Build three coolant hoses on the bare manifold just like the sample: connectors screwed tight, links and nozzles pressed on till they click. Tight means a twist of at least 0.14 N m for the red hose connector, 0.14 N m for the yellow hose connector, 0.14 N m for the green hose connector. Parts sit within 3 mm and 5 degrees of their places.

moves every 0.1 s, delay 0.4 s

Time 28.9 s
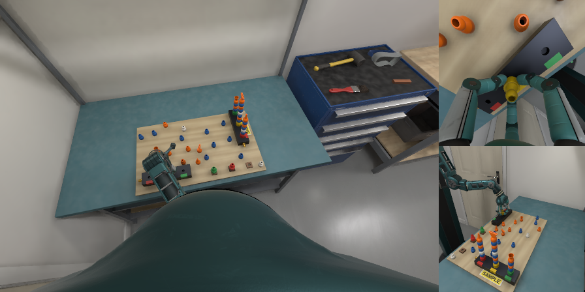C559 R440703335500600500540500408021t500481651i516509650m483510650e487644267

R500500499500555499500
R500500499500554500500
R500500499500553500500
R500500499500553499500
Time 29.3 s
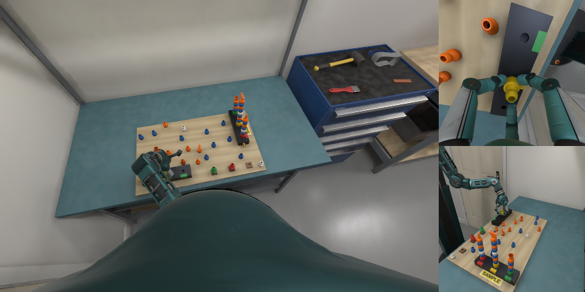C559 R440703335500600499474499403021t500481651i516509650m483510650e480641270

R500500499499553499500
R500500499499553499500
R500500500499553500500
R500499499500545500500
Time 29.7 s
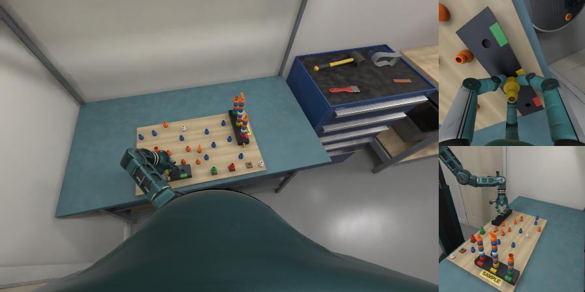C559 R440703335499600500415500448021t500481651i516509650m483510650e470635279

R501499499500526499500
hold
hold
R501499499500499501500t500519490i477487485m523486485
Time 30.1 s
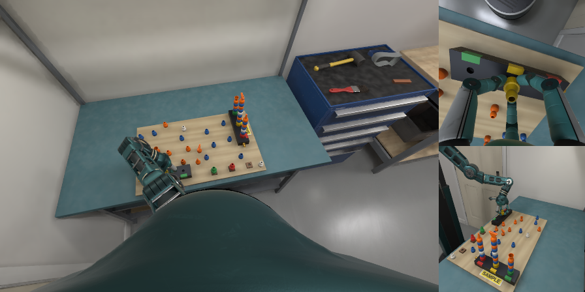C559 R440703335500600500401500517021t500481651i516509650m483510650e464624290

R501500499500498501500t500508496i490494495m510494495
R500500499500497500500t500499500i500500501m500500501
R500500499500494500500t500499500i501500500m499500500
R500500500500477500500t500499500i501501500m499500500
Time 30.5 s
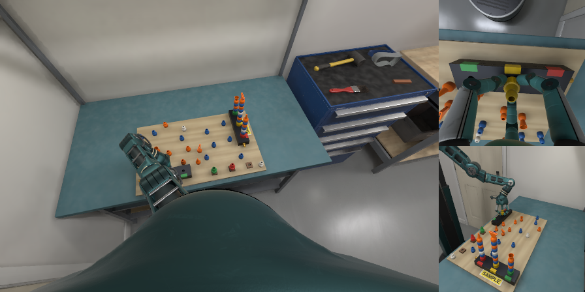C559 R440703335500600500403500525021t500481651i516509650m483510650e463623292

R500500500500458501500
R500500500500448500500
R500500500501446500500m501499499
R500500500501446500500
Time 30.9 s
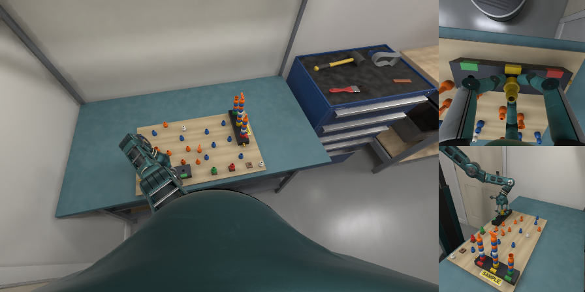C559 R440703335500600499401500512026t500479651i518510651m481511651e464625290

R500500501501446501500
R500499501501446501500t500501499m502499499
R500499500501446501500
R500499500501447500500
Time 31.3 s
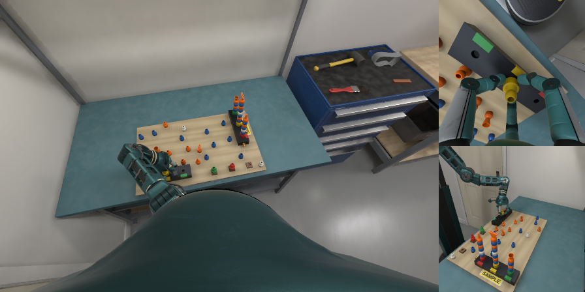C559 R440703335500600499418499442027t500478651i518510651m480511651e471635279

R500500500501447501500
R500500500501447501500t500502499
R500500501501450501500t500503499
R499499501501468501500
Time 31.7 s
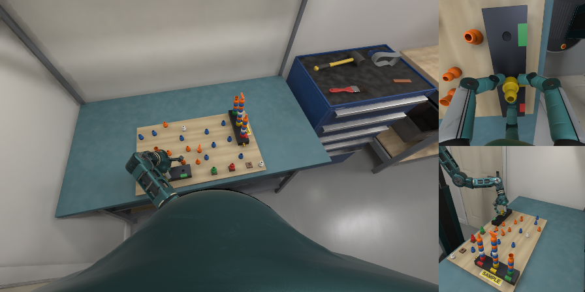C559 R440703335501600499481499402027t500477651i518510651m481511650e481641270

Rm500500501
hold
R500500500500500500500i499500499
Rt500502499m500500499
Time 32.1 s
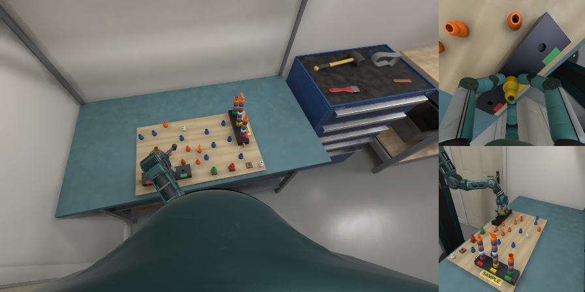C559 R440703335500600500544500410026t500478651i518510651m482511650e487644267

Rm500500499
Rt500497502i503502502m499500502
Rt500496502m503498502
R500500499500501500500t500501500i499499500m501499500
R500500499500502500500t500513495i484491493m514492493
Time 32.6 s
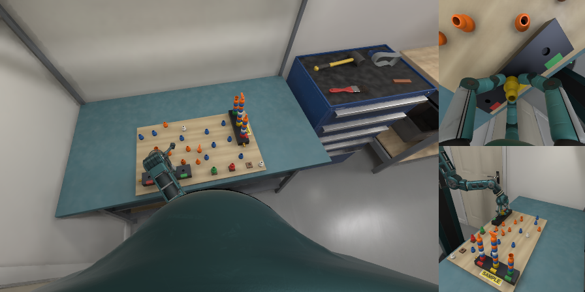C559 R440703335500600500545500411029t500477652i520511651m481511652e487644267

R501500500500505500500t500523489i473484483m524486483
R501500500500522500500t500522489i474485483m525485483
R500500500500540500500t500516492i481489489m518489489
R500500500500551500500t500517492m519489489
R501500500500553500500t500519490i478487486m521487486
R501500500500554500500t500522488i475486483m524486483
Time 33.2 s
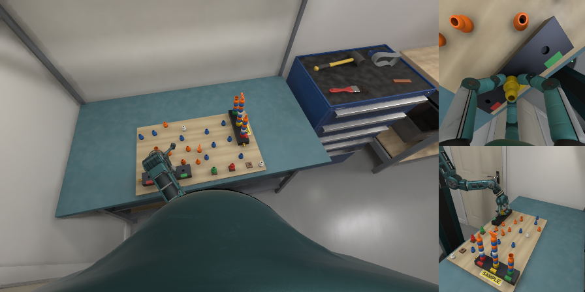C559 R440703335500600500539500408022t500480651i516509650m484509650e486644267

R501499500500553499500t500524487i473485481m527484481
R501499500499553499500
R501499500499553500500t500523487i473485482m526484481
R501499499500553500500m526484481
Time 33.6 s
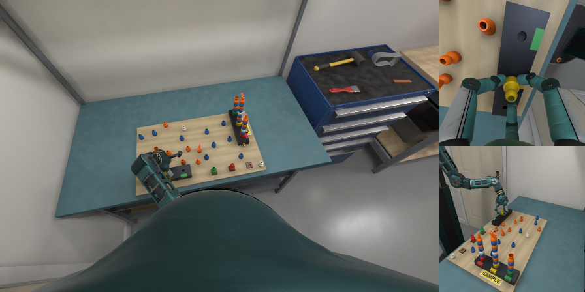C559 R440703335499600500470500405022t500480651i516509650m484509650e479640271

R501499499500553500500
R501499499499553500500
R501499499499550500500
R501499499499532499500
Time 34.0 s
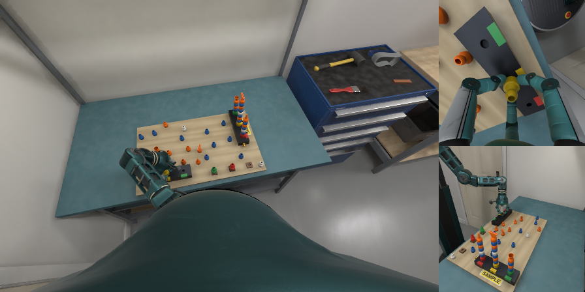C559 R440703335499600500413500451021t500480651i516509650m484509650e469633281

hold
R501499498500502500500
hold
hold
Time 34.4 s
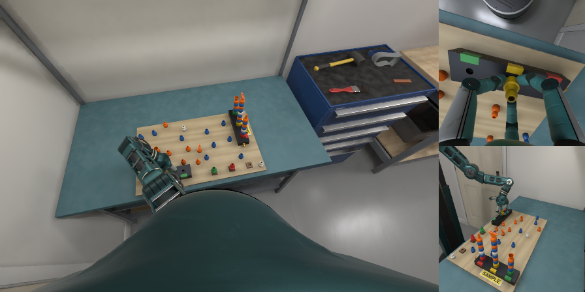C559 R440703335500600500402500520021t500480651i516509650m484509650e463623292

R501499499500500500500
hold
hold
hold
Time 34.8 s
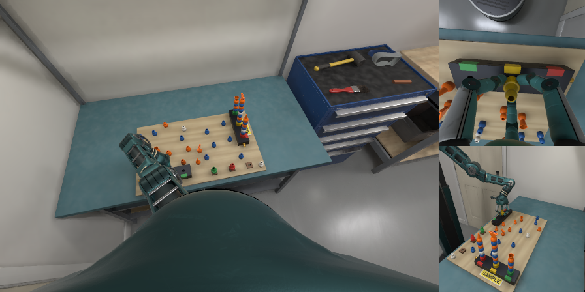C559 R440703335501600500403501525021t500480651i516509650m484509650e463622292

R501499499500498501500t500520490i476487485m523486485
R501499499500497501500t500509496i489494495m510494495
R501499498500497501500t500499500i500500501m500500501
R501499498500494500500t500499500i501500500m499500500
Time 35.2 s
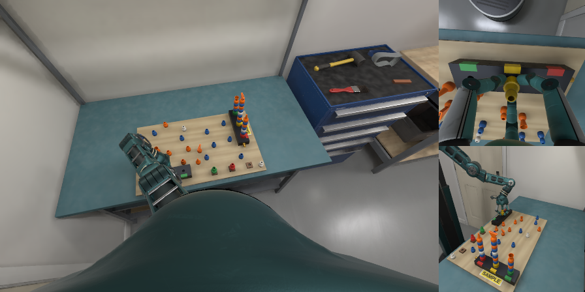C559 R440703335501600500403501526021t500480651i516509650m484509650e463622293

R501500499500477500500t500498499i501501499m499500499
R500501500500459501500t500499500
R500500499500448501500
R500500499500446500500t500501500
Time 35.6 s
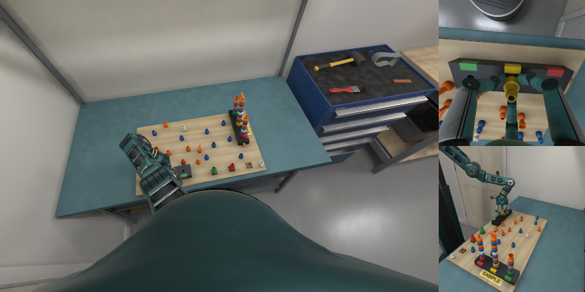C559 R440703335500600500402500522025t500479651i518510652m482511652e463623292

R500500499500445500500t500501500
R500500500501446500500m502499499
R500500500501446501500m503499499
R500499500501446501500
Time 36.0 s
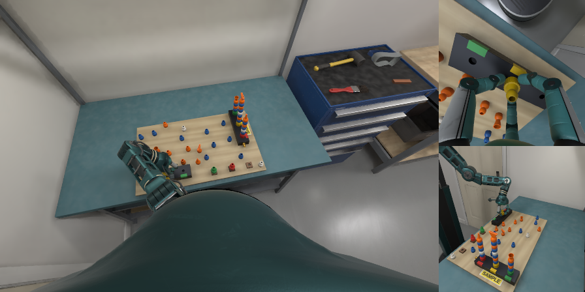C559 R440703335500600499409500459027t500478651i518511650m481511651e469633282

R500499500501445501500
R500499500501445501500m503498499
R500499500501445501500
R499499501501450501500t500502499
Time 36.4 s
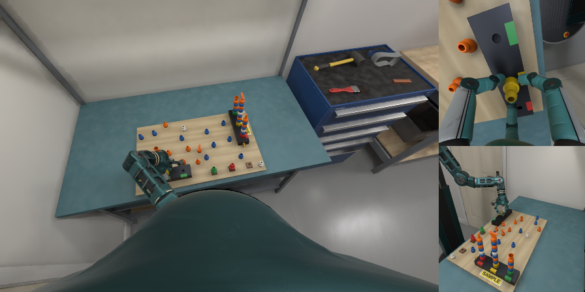C559 R440703335500600498461499408027t500478651i518511650m481511651e478640272

R499499501502467501500
hold
Rt500503499
hold
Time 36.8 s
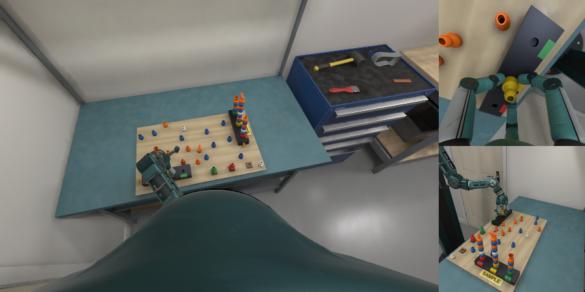C559 R440703335501600498534498406027t500477652i518511650m483510650e486643267

hold
hold
hold
R501499501
Rt500502499
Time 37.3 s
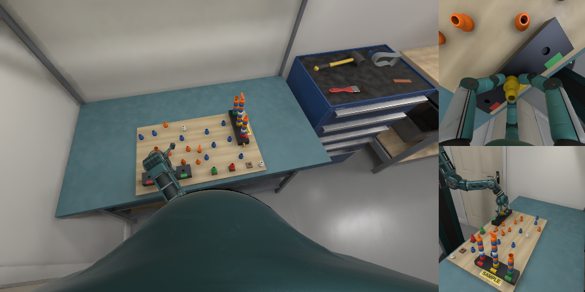C559 R440703335500600500545500411026t500478651i519511650m483510650e487644267

Rm502499500
R500499500
hold
Rt500497501i499500502m497502501
Ri497498502m498501501
R500500500500501500500t500507497i492495496m510494495
R500500500500502500500t500517493i481489488m522487488
R500500500500513500500t500524487i473484479m531482478
R500499500500532500500t500517492i480488487m523487486
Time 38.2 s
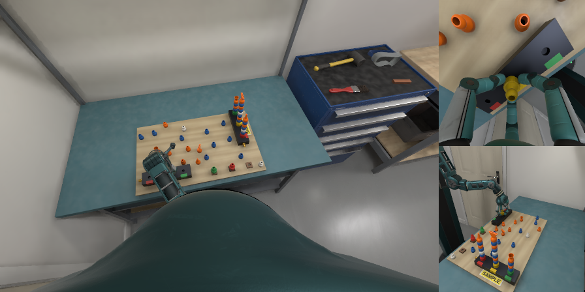C559 R440703335500600500545500411028t500476651i518511652m481511652e487644267

R500499500500547500500t500514493i483490489m520488488
R500499500500552500500t500515493i481489488m522488487
R500499500500553500500t500518491i478488486m525486484
R500499500500553500500t500521489i476486483m528484481
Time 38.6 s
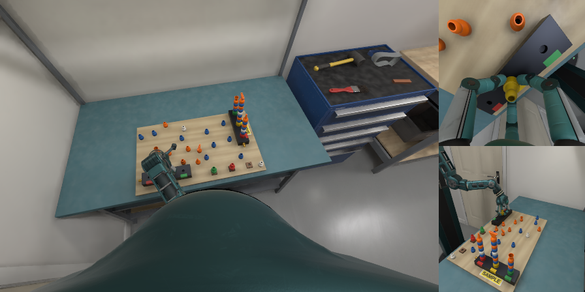C559 R440703335500600500525499403022t500480650i516509650m484509651e486643267

R500499500500553499500t500522489i474485482m529484480
R500499500500553499500
R500499500500553500500
R500499501500553500500
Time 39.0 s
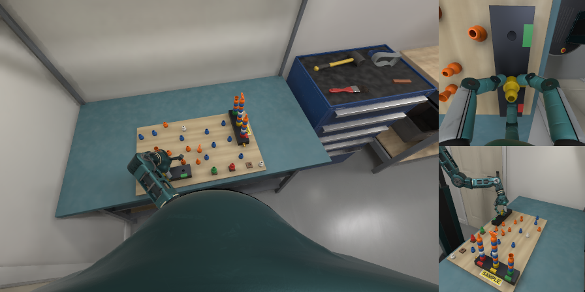C559 R440703335499600500453499412022t500480650i516509650m484510651e478640272

R500499501499553500500
R500499501499553500500
R501499500499542500500
R501498500500522500500
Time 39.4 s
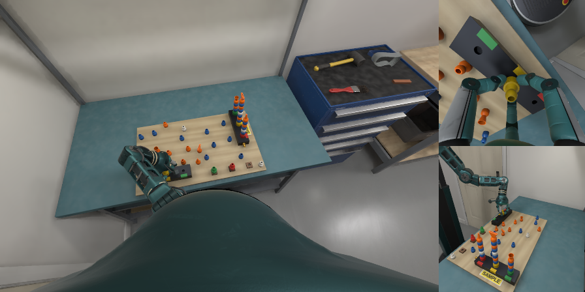C559 R440703335500600500405500468021t500481650i516509650m484510651e468632283

R501498500500506500500
hold
hold
R501499500t500511495i486492493m516491492
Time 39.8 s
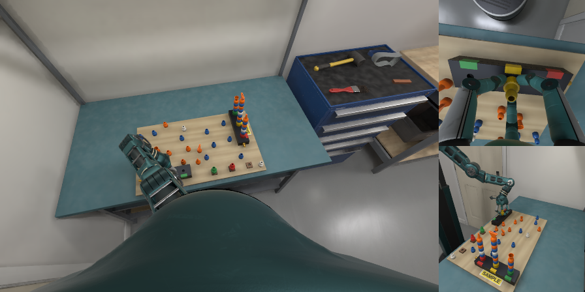C559 R440703335500600500403500524021t500481650i516509650m484509651e463623292

R501499500500498501500t500499500i499500500m501500500
Ri501500500m499500500
R501499500500494500500t500499500i501501500m499501500
R500500500500474500500i500500499m500500499
R499501500500451501500
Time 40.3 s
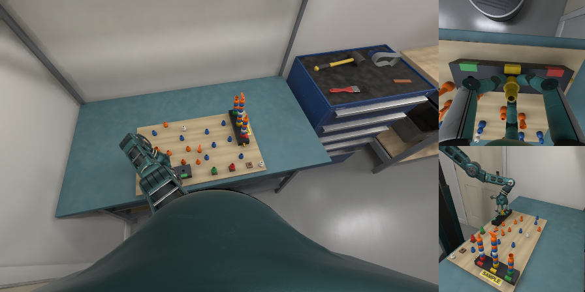C559 R440703335501600500403501525022t500480651i516509651m483510651e463623292

R500501499500440501500
R501500499500438500500t500500499
R501500500501438500500
R501500500501437500500
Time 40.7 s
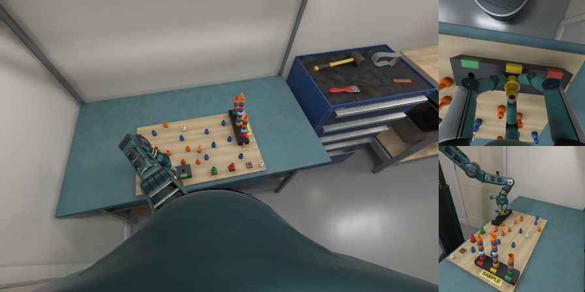C559 R440703335500600500400500500026t500478651i519511651m482511651e465628286

R500500500500437500500
R500500500500438500500i499499499
R500500500500442501500
R500501500500446502500
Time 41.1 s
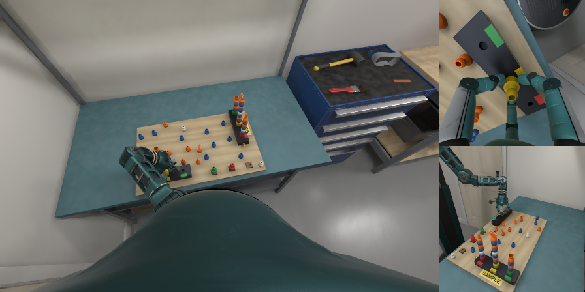C559 R440703336500600499436499423027t500478650i518511651m481511651e476639274

R500500501501460502500t500501500
R500500501501481501500
hold
hold
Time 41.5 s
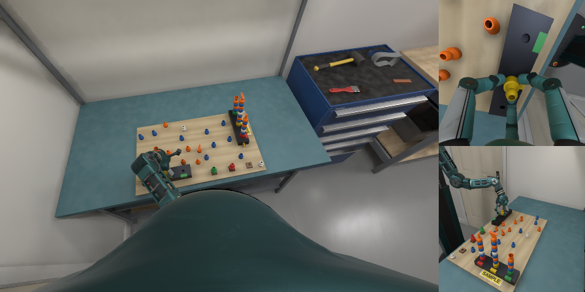C559 R440703335501600499516499401027t500478650i518510650m481511651e485643268

R500500500500500501500i499499500
hold
R500500500500500500500t500499502i504502502m500500501
Rt500504502m498501501
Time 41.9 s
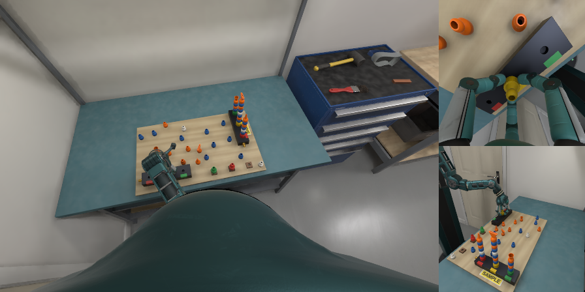C559 R440703336500600500541500409026t500478650i518510650m481511651e487644267

R500501500500501500500t500501500i496498499m504497499
R500501500500502500500t500511495i482490492m517490492
R501501499500507500500t500519489i472484483m527485483
R501500499500523500500t500515493i480488489m521488488
